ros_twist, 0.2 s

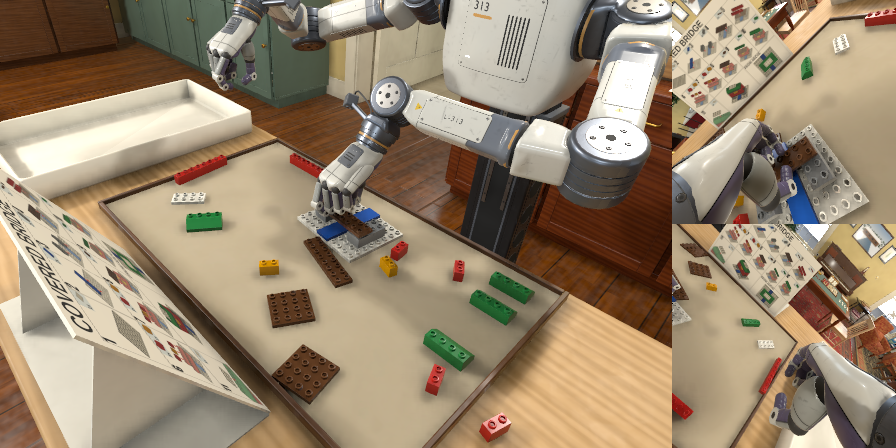R 520 -358 180, 0 -1 -100, 98 17 0, 15, tips 18 26 106, 17 68 107, 6 44 74, -10 40 66, -21 40 59. L 537 -27 41, -1 0 -100, -99 14 2, 8, tips 18 -31 107, 18 -63 109, 6 -44 67, -10 -42 59, -22 -41 53. Base. Camera 1029 460 519, -57 -57 -59, -72 69 3

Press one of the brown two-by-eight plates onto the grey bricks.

right_twist: {linear: {x: 0.000, y: 0.000, z: 0.000}, angular: {x: 0.00, y: 0.00, z: 0.00}}
right_gripper: {position: 0.015}
right_thumb: {thumb_x: 0.000, thumb_y: 0.000, thumb_z: 0.000}
right_index: {index_x: 0.000, index_y: 0.000, index_z: 0.000}
right_middle: {middle_x: 0.000, middle_y: 0.000, middle_z: 0.000}
right_ring: {ring_x: 0.000, ring_y: 0.000, ring_z: 0.000}
right_little: {little_x: 0.000, little_y: 0.000, little_z: 0.000}
left_twist: {linear: {x: 0.000, y: 0.000, z: 0.000}, angular: {x: 0.00, y: 0.00, z: 0.00}}
left_gripper: {position: 0.014}
left_thumb: {thumb_x: 0.001, thumb_y: 0.019, thumb_z: 0.002}
left_index: {index_x: -0.001, index_y: -0.019, index_z: -0.001}
left_middle: {middle_x: 0.000, middle_y: 0.000, middle_z: 0.000}
left_ring: {ring_x: 0.000, ring_y: 0.000, ring_z: 0.000}
left_little: {little_x: 0.000, little_y: 0.000, little_z: 0.000}
cmd_vel: {linear: {x: 0.000, y: 0.000}, angular: {z: 0.00}}
